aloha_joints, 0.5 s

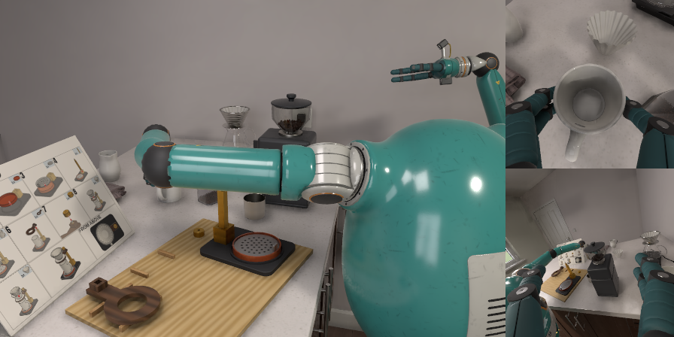R joints 47 52 23 114 -62 75 -89, 400 -195 392, 26 96 -7, 92 -27 -30, 126, tips 0 -75 146, 12 74 147, -12 74 147. L joints 61 84 -53 78 -82 46 -99, 613 482 68, 61 -15 -77, -25 -97 -1, 77, tips 0 49 145, 12 -46 147, -12 -45 147. Torso joints 477. Base. Camera -678 617 579, 89 -29 -35, -31 -95 -1
[1.057, 1.466, -0.934, 1.359, -1.435, 0.794, -1.723, 0.61, 0.000, 0.049, 0.145, 0.012, -0.046, 0.147, -0.012, -0.045, 0.147, 0.819, 0.902, 0.394, 1.991, -1.088, 1.314, -1.552, 1.00, 0.000, -0.075, 0.146, 0.012, 0.074, 0.147, -0.012, 0.074, 0.147, 0.477, 0.000, 0.000, 0.000]

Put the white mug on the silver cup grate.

[1.062, 1.469, -0.932, 1.361, -1.434, 0.801, -1.721, 0.44, 0.000, 0.016, 0.140, 0.012, -0.021, 0.144, -0.012, -0.019, 0.143, 0.818, 0.902, 0.395, 1.992, -1.088, 1.315, -1.552, 1.00, 0.000, -0.075, 0.146, 0.012, 0.074, 0.147, -0.012, 0.074, 0.147, 0.477, 0.000, 0.000, 0.000]
